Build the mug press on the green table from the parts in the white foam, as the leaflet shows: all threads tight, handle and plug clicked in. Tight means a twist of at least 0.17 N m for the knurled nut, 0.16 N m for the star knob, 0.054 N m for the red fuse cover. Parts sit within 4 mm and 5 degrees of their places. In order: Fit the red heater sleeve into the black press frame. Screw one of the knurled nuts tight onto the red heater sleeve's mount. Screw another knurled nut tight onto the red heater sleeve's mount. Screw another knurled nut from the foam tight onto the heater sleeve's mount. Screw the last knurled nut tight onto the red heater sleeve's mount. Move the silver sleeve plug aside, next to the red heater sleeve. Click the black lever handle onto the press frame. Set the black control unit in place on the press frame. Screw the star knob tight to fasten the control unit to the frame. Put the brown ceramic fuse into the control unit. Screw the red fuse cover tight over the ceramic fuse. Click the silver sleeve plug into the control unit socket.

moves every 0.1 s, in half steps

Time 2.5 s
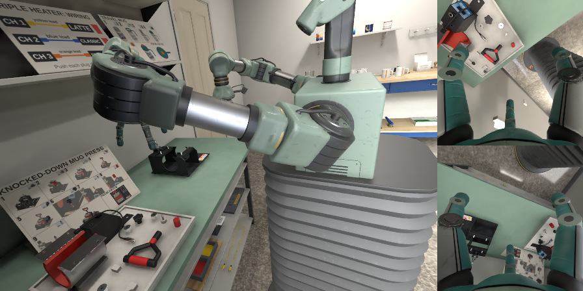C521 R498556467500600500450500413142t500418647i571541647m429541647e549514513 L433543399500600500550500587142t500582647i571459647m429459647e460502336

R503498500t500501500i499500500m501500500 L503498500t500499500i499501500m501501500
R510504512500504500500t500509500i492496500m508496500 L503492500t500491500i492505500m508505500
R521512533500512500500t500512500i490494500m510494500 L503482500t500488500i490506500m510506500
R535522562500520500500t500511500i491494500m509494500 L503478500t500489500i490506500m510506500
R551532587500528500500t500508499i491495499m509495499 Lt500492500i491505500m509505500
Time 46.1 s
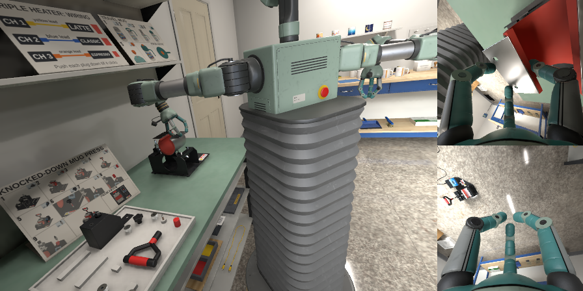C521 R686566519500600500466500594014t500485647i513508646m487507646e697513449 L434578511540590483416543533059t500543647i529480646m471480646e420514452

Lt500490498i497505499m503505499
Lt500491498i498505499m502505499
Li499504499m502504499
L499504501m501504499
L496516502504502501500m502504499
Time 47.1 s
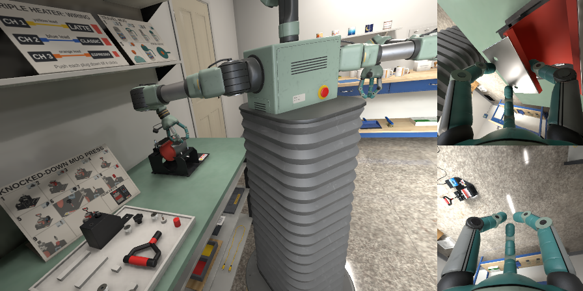C521 R686566519500600500466500594014t500485647i513508646m487507646e697513450 L433589512540590484417543535059t500543647i529479646m471480646e421520453

L500548497
L500540497
L500532497
L501518499
L501506499
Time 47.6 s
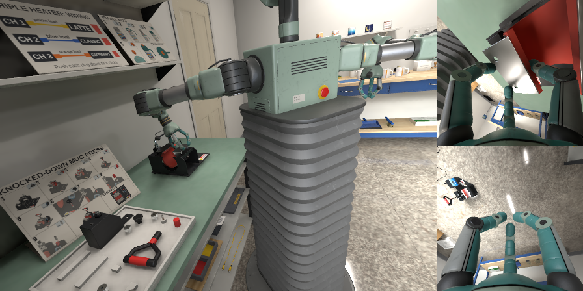C521 R686566519500600500466500594014t500485647i513508646m487507646e697513450 L433598512540590484417543535059t500543647i529480646m471480646e422525454

hold
hold
hold
L500502497
L501508499499500501500
L501514499
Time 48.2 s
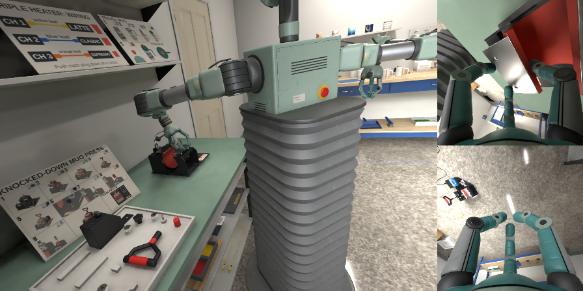C521 R686566519500600500466500594014t500485647i513508646m487507646e697513449 L433599512540590484417543534059t500543647i529480646m471480646e422525455

L501516499
L499518499
L500516497
L500510497
hold
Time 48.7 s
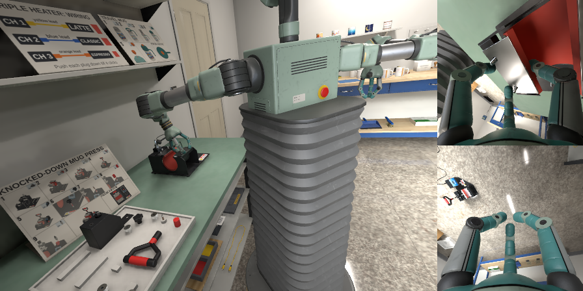C521 R686566519500600500466500594014t500485647i513508646m487507646e697513450 L433603512540590483417544534059t500542647i529480646m471480646e423527456

hold
L501500499500500500500t500491499i498505499m502505499
Lt500496499i503502500m497502500
Lt500505500i511497501m489497501
Lt500511500i517494501m483494501
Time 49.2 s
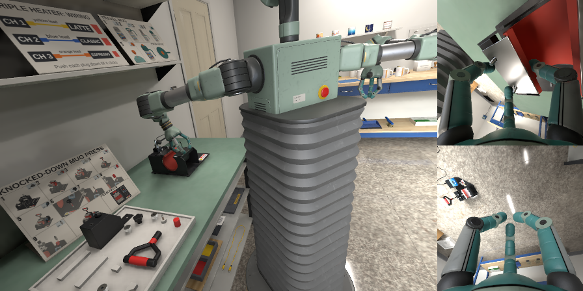C521 R686566519500600500466500594014t500485647i513508646m487507646e697513450 L433604512541590483417544534066t500544647i533479646m467478646e423528456

Lt500511500i517493501m482494501
Li513495500m487495500
Li505498500m495498500
Li501500500m499499500
L499494499m501500500
L492480500
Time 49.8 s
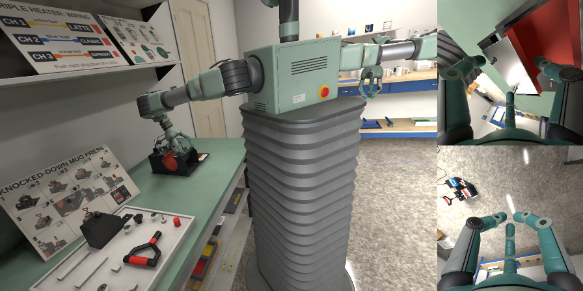C521 R686566519500600500466500594014t500485647i513508646m487507646e697513450 L433604512540590483417544534093t500554647i547473647m453473647e423528456

L483462504
L478444507
L476432508
L480420507
L486412503
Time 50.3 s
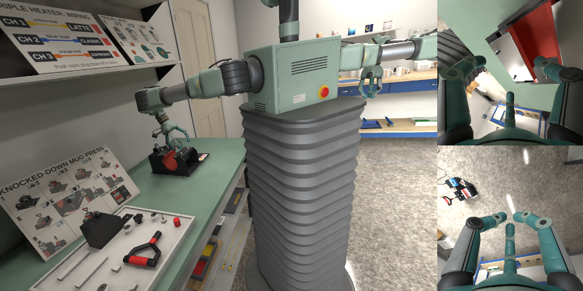C521 R686566519500600500466500594014t500485647i513508646m487507646e697513450 L429593514540590484417543534092t500554647i547473647m453473647e423522457

L493414499
L497428497
L500452497
hold
hold
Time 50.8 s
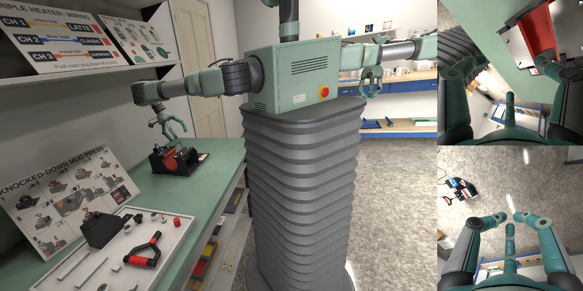C521 R686566519500600500466500594014t500485647i513508646m487507646e697513450 L428580514540590483417543534092t500554647i547473647m453473647e422515456

hold
hold
L498492482500490503500t500492500i493504500m507504500
L495490461502480504500t500489500i490505500m510506500
L491500424502460510500t500489500i490505500m510506500
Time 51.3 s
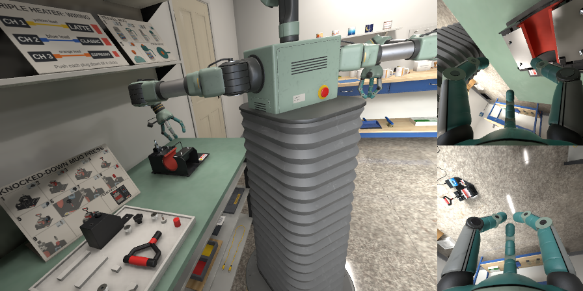C521 R686566519500600500466500594014t500485647i513508646m487507646e697513450 L428579511540591486414542528077t500546647i541477647m460477647e421514452

L486516393502444513500t500488500i490506500m510506500
L484528372503432514500t500488500i489506500m511506500
L485532365503428514500t500488500i489506500m511506500
L485532365501426514500t500488500i489506500m511506500
L488532367498426514500t500495499i494504498m506503498
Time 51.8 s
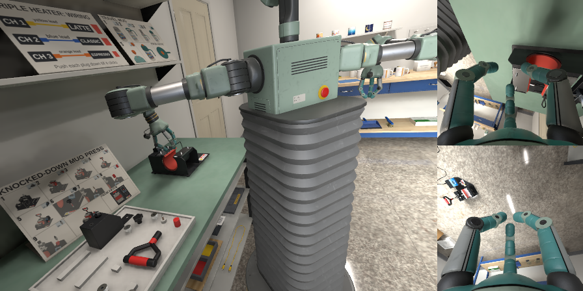C521 R686566519500600500466500594014t500485647i513508646m487507646e697513450 L424585488533594504406533489046t500530647i527484647m473484647e417516417

L487532369495426514500t500485495i482511493m518510493
L487532369494426513500t500497499i497502499m503502499
L487534369491426513500t500489496i487507495m513508495
L488534367491426513500t500505502i505497503m495497503e546470385
L488534367489426512500t500504502e549472396
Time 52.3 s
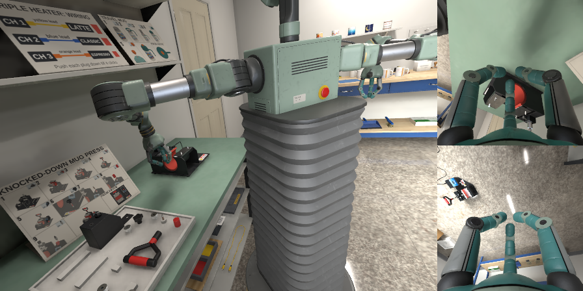C521 R686566519500600500466500594014t500485647i513508646m487507646e697513450 L420594458516598513426520436023t500521644i516490644m484491644e424511388

L487534369489426509500e551478406
L487534369488426508500
L485534370488426508500
L485536370486426506500
L485536370485426505500
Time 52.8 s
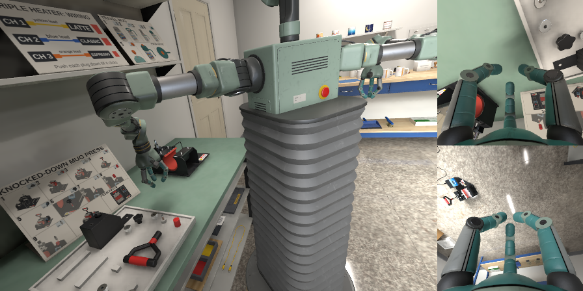C521 R686566519500600500466500594014t500485647i513508646m487507646e697513450 L417601430504600509470510405033t500525646i521488646m479487646e435506370

L485536370483426504500
L486536376485430502500e536498460
L487538404487446502500
L491540438492464500500
L496530469
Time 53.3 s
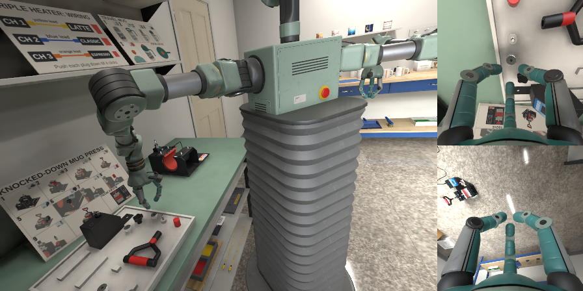C521 R686566519500600500466500594014t500485647i513508646m487507646e697513450 L414610409500600501510501401033t500525646i521488646m479487646e441505363

L498516487
L500504497499498501500
hold
hold
hold
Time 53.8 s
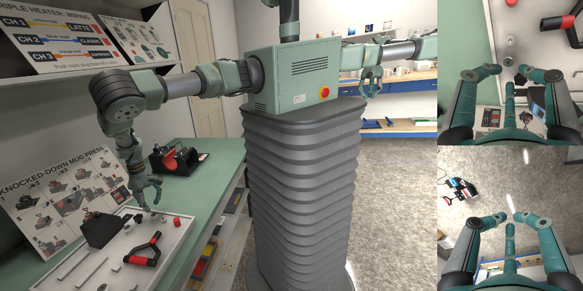C521 R686566519500600500466500594014t500485647i513508646m487507646e697513450 L414611408500600500512500401033t500525646i521488646m479487646e441506363

L503516503
L506534505
L507548507
L506550505
L503548503
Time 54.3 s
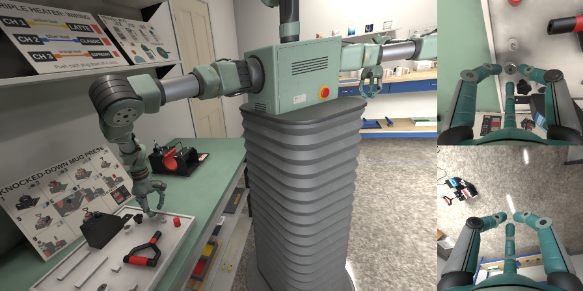C521 R686566519500600500466500594014t500485647i513508646m487507646e697513450 L415619409500600500512500401033t500525646i521488646m479487646e438509366

L501540501
L501526499
L501512499
hold
hold
hold
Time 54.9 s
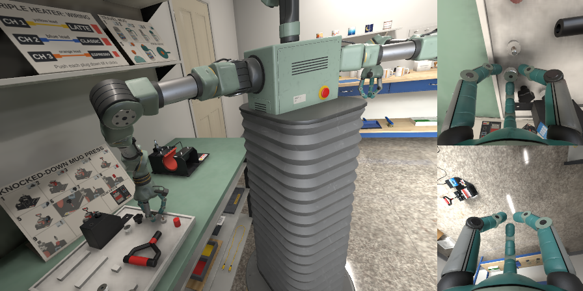C521 R686566519500600500466500594014t500485647i513508646m487507646e697513450 L415624409500600500512500401033t500525646i521488646m479487646e435511370

Lt500492500i493504500m506504500
Lt500488500i490506500m509506500
Lt500489500i490506500m510506500
Lt500498499i497502499m503502499
Lt500494496i492505495m509505495
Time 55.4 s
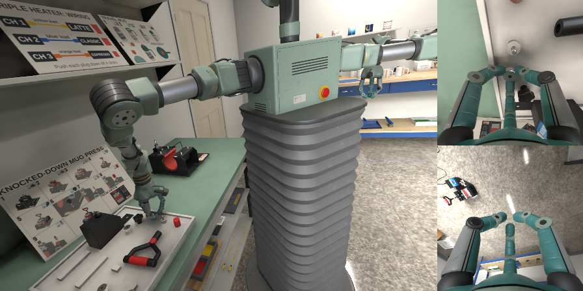C521 R686566519500600500466500594014t500485647i513508646m487507646e697513450 L415624409500600500512500401021t500518647i516491647m484491647e435511369

Lt500489493i485509490m515509490
L499486501t500487493i483509490m517509490
L499460504i484509491m515509491
L497442527i485509491
L492438566
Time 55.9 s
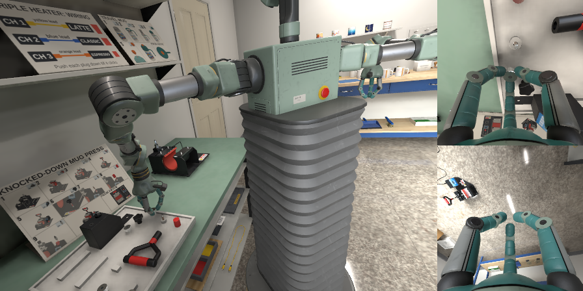C521 R686566519500600500466500594014t500485647i513508646m487507646e697513450 L414618411500600500512500401018t500517646i514491646m485491646e437509368

L485444603e473508532
L482454624
L479458633t500492497i491506495m510506495
L479460635
L479460635t500492496
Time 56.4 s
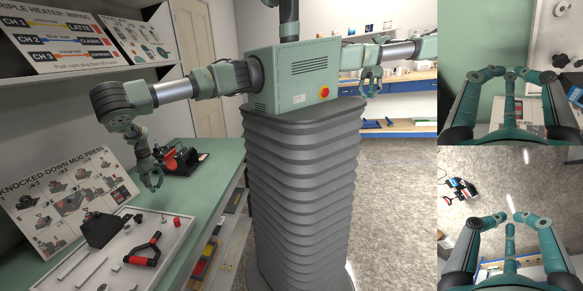C521 R686566519500600500466500594014t500485647i513508646m487507646e697513450 L410609438500600500512500401019t500518646i515492646m485491646e429512379

L481460634m509507495
L482460633
L482460633
L481460634
L481460634
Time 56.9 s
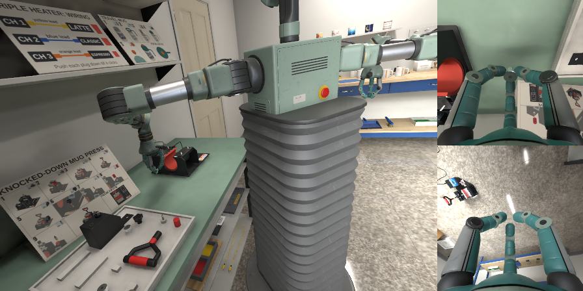C521 R686566519500600500466500594014t500485647i513508646m487507646e697513450 L406601466500600500512500401019t500518646i515492646m485492646e420515400

L481460634e475500620
L482460633t500491496i489507494m511507494
L481458631
L481458631501502501500t500490496
L482458633i489507493m512507493
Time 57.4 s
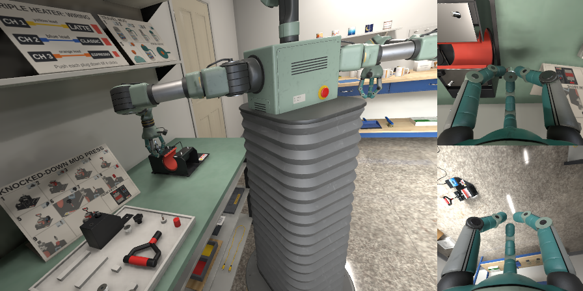C521 R686566519500600500466500594014t500485647i513508646m487507646e697513450 L402593495500600500512500401019t500518646i515492646m485492646e416515426

L482460633t500490495
L484472615
L487494586
L494508548t500489495i488508494m512508493
L497510521
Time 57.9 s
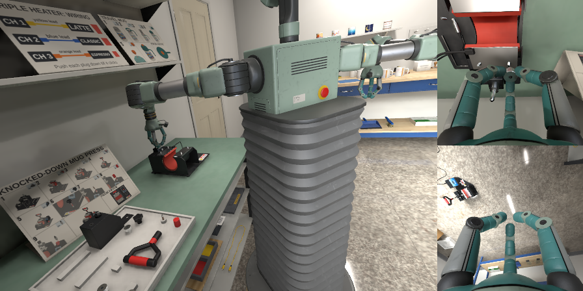C521 R686566519500600500466500594014t500485647i513508646m487507646e697513450 L399590515500600500511500401018t500518646i515492645m485492646e419515448

hold
Li488508493
hold
hold
L501512499
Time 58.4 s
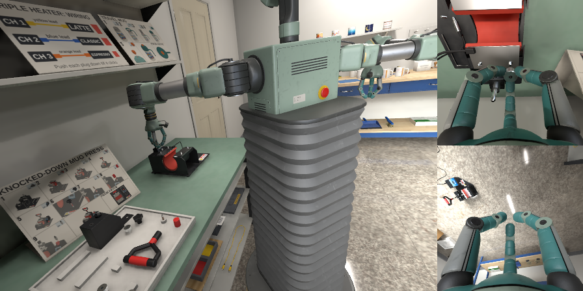C521 R686566519500600500466500594014t500485647i513508646m487507646e697513450 L399591515499600500511500401018t500518646i515492646m485492646e420516450

L501524499
L501530499
L501528499
L500526497
L500524497
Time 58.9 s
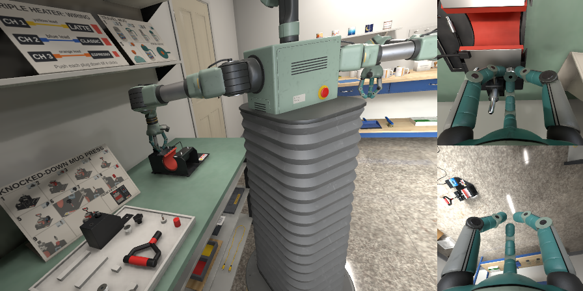C521 R686566519500600500466500594014t500485647i513508646m487507646e697513450 L399597515499600500511500401018t500518646i515492645m485492646e420519451

hold
L501506499
Lt500488495m512509493
Lt500487494i486509492m514510492
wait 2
L500502497500546500500
